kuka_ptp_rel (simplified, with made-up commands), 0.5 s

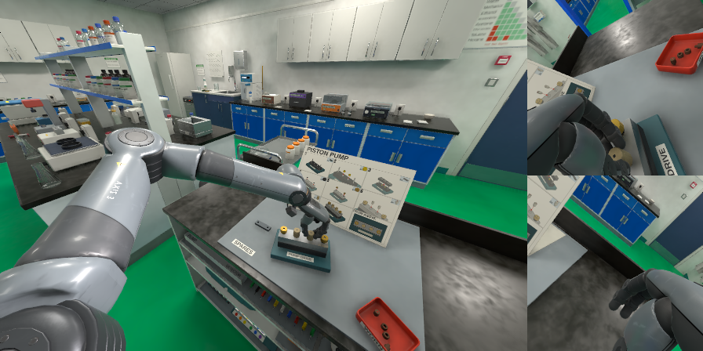R joints 36 126 -45 112 -76 41 -154, 488 -414 222, 0 1 -100, 97 -22 0, 56, tips 17 11 124, 27 83 125, 6 83 124, -16 83 121. L joints 95 61 -98 109 104 -37 -8, 561 50 116, -3 8 -100, -37 93 8, 13, tips 17 -31 124, 25 -60 124, 6 -61 125, -13 -42 57. Torso joints 605. Base. Camera 132 37 583, 78 34 -52, 40 -92 0

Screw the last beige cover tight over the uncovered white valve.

R: PTP_REL {A1 -0.01, A2 0.08, A3 -0.12, A4 0.07, A5 0.03, A6 -0.16, A7 -0.01}
R: GRIP(55.7)
L: PTP_REL {A1 -8.20, A2 -13.40, A3 15.18, A4 -23.96, A5 19.82, A6 -34.89, A7 -64.00}
L: GRIP(0.2)
SET_base({forward 0.0, left 0.0, turn_left -0.05})
